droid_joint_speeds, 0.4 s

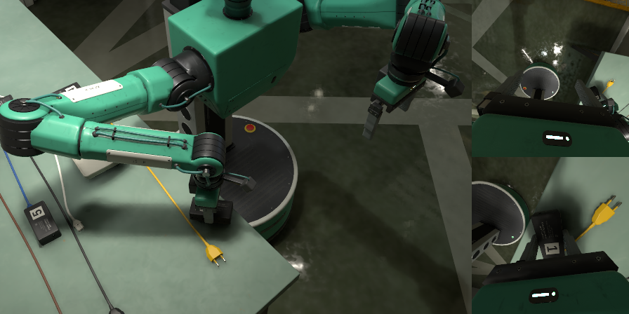R joints -6 111 15 133 111 -82 5, 378 -376 26, 0 -1 -100, 65 -76 1, 49. L joints 117 2 -76 61 109 -115 67, 575 -56 277, 0 0 -100, 0 -100 0, 110. Torso joints 375. Camera 848 -729 994, -45 41 -79, 67 75 1

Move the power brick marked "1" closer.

[-0.01, 0.01, 0.01, -0.01, 0.01, 0.00, -0.02, 0.64, 0.00, 0.00, 0.00, 0.01, -0.01, 0.01, -0.02, 0.00, -0.001]
